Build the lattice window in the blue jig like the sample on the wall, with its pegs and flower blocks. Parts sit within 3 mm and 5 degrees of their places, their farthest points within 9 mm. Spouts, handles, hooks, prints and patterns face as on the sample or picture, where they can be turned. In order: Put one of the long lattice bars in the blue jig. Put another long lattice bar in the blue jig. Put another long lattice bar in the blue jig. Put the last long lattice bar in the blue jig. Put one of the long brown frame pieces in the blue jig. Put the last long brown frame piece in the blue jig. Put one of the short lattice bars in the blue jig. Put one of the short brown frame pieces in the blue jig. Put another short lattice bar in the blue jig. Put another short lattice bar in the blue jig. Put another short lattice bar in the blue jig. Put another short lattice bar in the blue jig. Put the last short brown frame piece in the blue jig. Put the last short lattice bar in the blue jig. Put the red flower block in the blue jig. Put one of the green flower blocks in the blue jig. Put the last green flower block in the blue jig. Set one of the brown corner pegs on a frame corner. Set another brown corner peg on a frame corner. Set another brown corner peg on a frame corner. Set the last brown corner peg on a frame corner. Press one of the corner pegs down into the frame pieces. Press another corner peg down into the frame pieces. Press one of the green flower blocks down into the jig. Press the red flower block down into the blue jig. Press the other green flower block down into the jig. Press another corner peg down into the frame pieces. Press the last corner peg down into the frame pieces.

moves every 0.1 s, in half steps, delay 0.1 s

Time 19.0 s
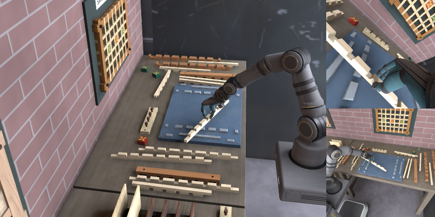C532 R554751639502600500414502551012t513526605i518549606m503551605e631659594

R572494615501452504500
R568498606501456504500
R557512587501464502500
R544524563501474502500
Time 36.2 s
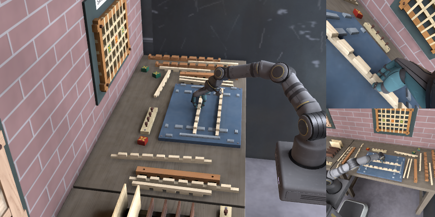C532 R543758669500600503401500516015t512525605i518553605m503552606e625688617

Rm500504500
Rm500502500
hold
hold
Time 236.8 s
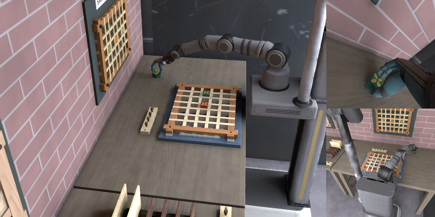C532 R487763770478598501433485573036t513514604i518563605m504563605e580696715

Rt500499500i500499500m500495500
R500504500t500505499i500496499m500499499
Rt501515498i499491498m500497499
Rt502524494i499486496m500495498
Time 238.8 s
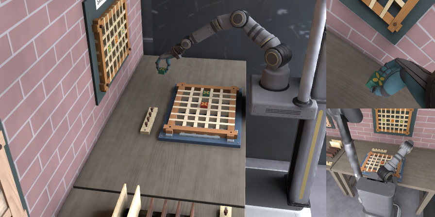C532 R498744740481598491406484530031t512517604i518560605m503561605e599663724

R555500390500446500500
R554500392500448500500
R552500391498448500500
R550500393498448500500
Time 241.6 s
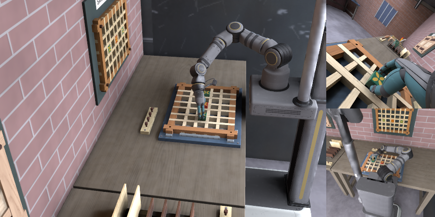C532 R545752639510598484485486402031t514517604i518560606m503560605e591684727

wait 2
R498502500502500500500
R498504500
R496506499501500502500t501524493
hold
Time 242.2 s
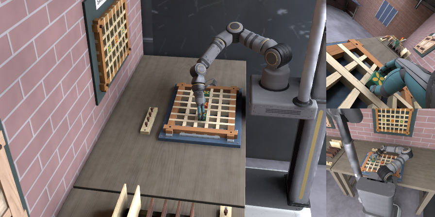C532 R545752639510598485485486402031t514517604i518560606m503560605e590684727

R498506501
R500506502
R500510500
R500512500
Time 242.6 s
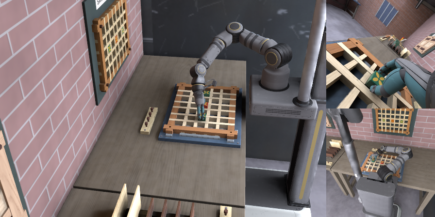C532 R545753639509598485485486402031t513517604i518560606m503560605e590684727

hold
R500510500
hold
hold
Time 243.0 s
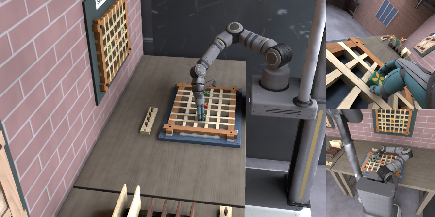C532 R545754639509598485485486402031t513517604i519560606m503560605e590684727

hold
hold
R499498498
R499492498
R499486498e503498503
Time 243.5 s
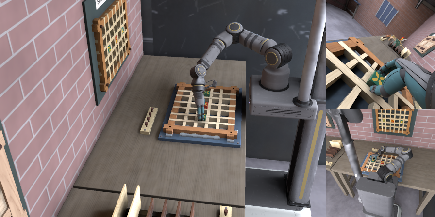C532 R545754639509598485485486402031t513517604i519560606m503560605e590684727

R500484500
R500486500
hold
hold
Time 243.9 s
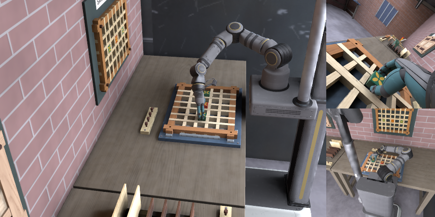C532 R545752639509598485485486402031t513517604i519560606m503560605e591684727

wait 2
R500502500500500498500
R500504500501502496500
R500504502501502494500
R498506501501504494500
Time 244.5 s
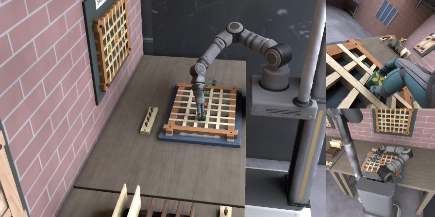C532 R545752639511598485484487402031t513517604i519560606m503560605e590684727

R498506501500502494500
hold
R500506500
R502508500
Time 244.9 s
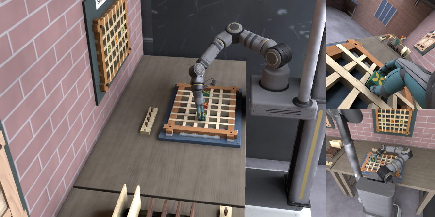C532 R544753639513598485483487402031t513517604i519560606m503560605e590685727

R502510500
R500512500
R500512500
R500512500
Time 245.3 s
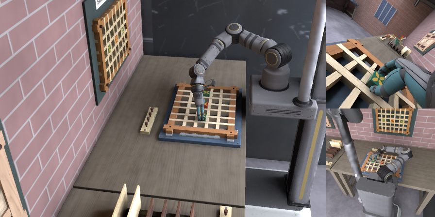C532 R545754639513598485483487402031t513517604i519560606m503560605e590685726

hold
hold
R500508500
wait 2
R500506500t500513498i499492498m500496499
R500504500t500499500i500499500m500499500
Ri500501500m500501500
Rt500499500i500502500m500502500
Rt500498500i500502500m500503500
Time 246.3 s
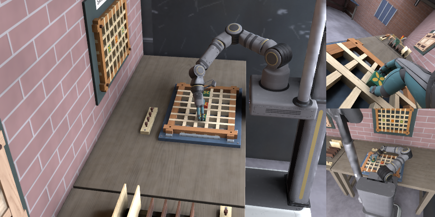C532 R545754639513598485483488402034t513515604i518562606m503562606e590685726

R500502500t500497500i500503500m500503500
Rt500494500i500505500m500505500
R500500500
R500494502
R500482502i499501500
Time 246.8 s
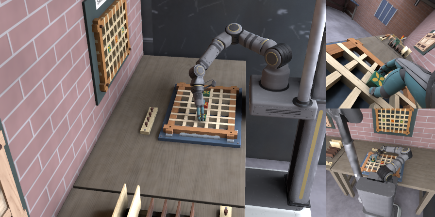C532 R545754639513598485483488402041t513512604i518566606m503566606e590685726

R498460501500502500500
R496442501t500504501i499497500m500497500
R484442506502506500500t500510501i500491500m500491500
R467452514503512503500t500503500i500498500m500499500
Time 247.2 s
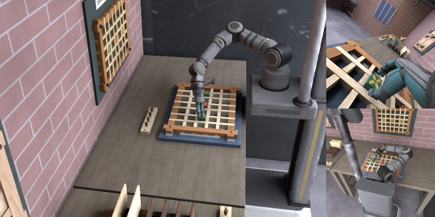C532 R544749639513598485482488402044t513510604i518567606m503567606e591683727

R439470528505524503500t500511498i500493499m500496499
R415486540507532506500t500503500i500496500m500496500
R395494550509540506500t500504500i500494500
R383498555509544506500t500503500m500495500
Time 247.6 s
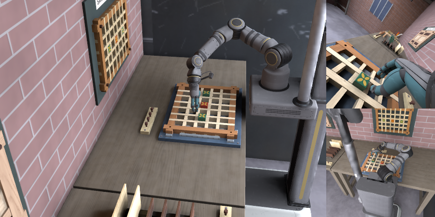C532 R534743644510599487470490405027t513519604i518559605m503560605e591677725

R379498556511546505500t500504499i500496499m500498499e480490472
R376500557511548505500t501514496i500491497m500495498
R376502557511548505500t499500500i500499500m500499500
R376506557513548505500t500507499i500496499m500497500
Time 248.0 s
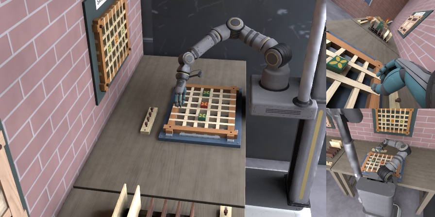C532 R518743651505599490451494413019t513524604i518554605m503556605e588676721

R376518557513548505500t499495502i500505501m500501501
R378532558514546503500
R388546552512542503500i500504501
R404552544510538502500
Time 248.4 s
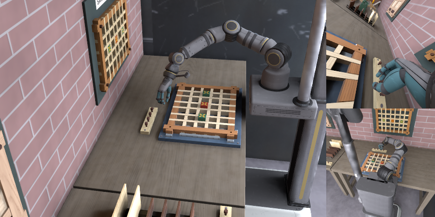C532 R496746661501600496428498430018t513524604i518555605m503556605e581679710

R430542532508528502500
R456528520506518501500
R477514511
hold
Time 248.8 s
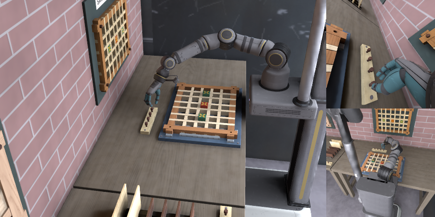C532 R485752666501600500419501442020t512523604i518556605m503556605e577685704

hold
hold
hold
R502512500
R502522500500500502500
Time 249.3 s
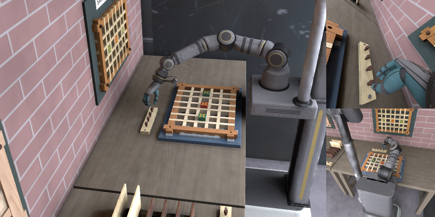C532 R484752666500600501418501442020t512523605i518556605m503556605e576685703

R502532500
R502536500t500503500i500498500m500497500
R500530500t500505500i500495500m500495500
R500522500t500505500
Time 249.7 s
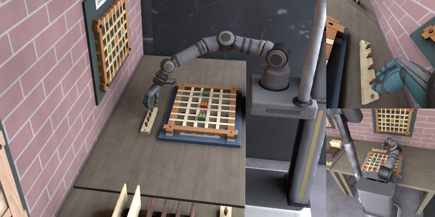C532 R484756666500600500418500442020t512523605i518556605m503555605e576687704

R500512500t500505500i500495500m500495500
Rt500502500i500499500m500499500
Rt501506498i500496499m500498499
Rt501507498
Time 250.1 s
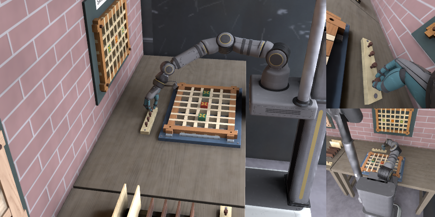C532 R484759666500600500418500442010t513528605i518551605m503551605e576688703

Ri500495499m500497499
hold
hold
hold
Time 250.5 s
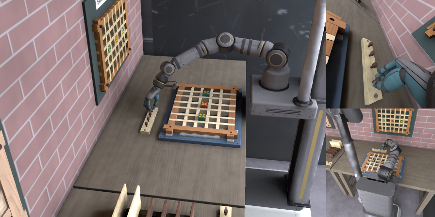C532 R484759666500600500418500442008t513529604i518550605m503550605e576688703

R500492500t500506498
R500480500
R500454500
R501432502
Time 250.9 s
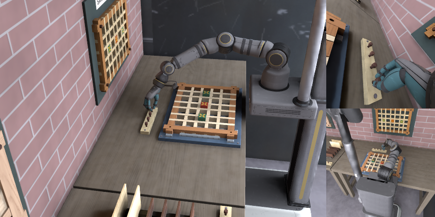C532 R484757666500600500418500442007t513530604i518549605m503550605e576687703

R507426512500498500500
R516434525498496500500e521466532
R535458550498492500500
R554478573498490500500
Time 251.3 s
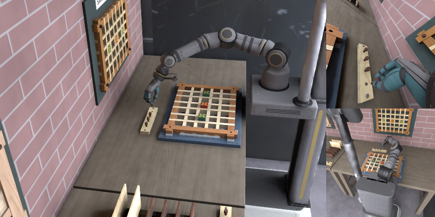C532 R485747668499600500419500441007t513530604i518549605m503550605e579681708

R571490596500488500500
R579498611500486498500
R584500618500484498500
R585500621500484498500
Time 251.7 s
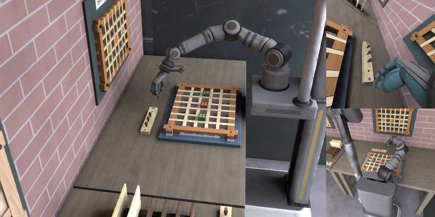C532 R494745681499600500422499437007t513530604i518549605m503550605e586677718

R587500621500482498500
R587502621500484500500e586512577
R587506621498484500500
R586512619498484500500
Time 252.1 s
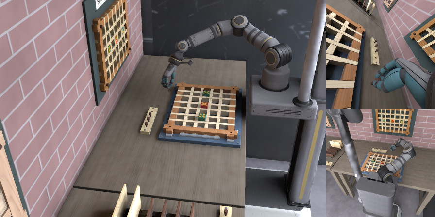C532 R509745702500600500429500430007t513530604i518549605m503550605e602677735

R579516611499484498500
R571520596500486498500t499505499m501496498
R552516571500490498500
R532510545
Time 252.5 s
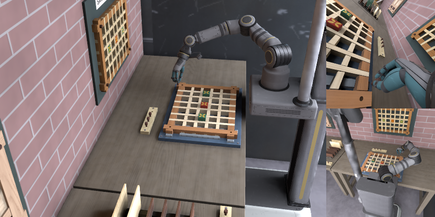C532 R521747720500600500435500424007t513530604i518548605m503551605e612681742

R517504523
hold
hold
hold
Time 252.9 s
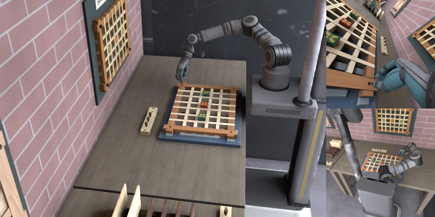C532 R524748724500600500436500423007t513529604i518548605m504550605e614681742

hold
R500502498
R503504497
R503506495
R503506497
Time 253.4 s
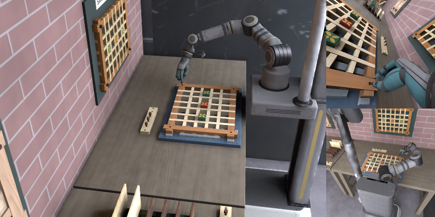C532 R524748723500600500436500423007t513529604i518548605m504550605e614681742

R503506497
R502508499
R502510499
R500514500
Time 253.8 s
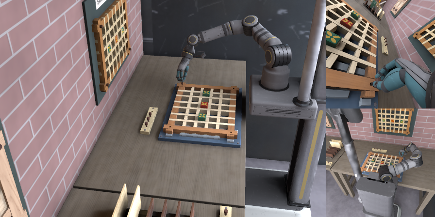C532 R524749723500600500436500423007t513529604i518548605m504550605e614681743

R500514500
hold
R500508500
hold
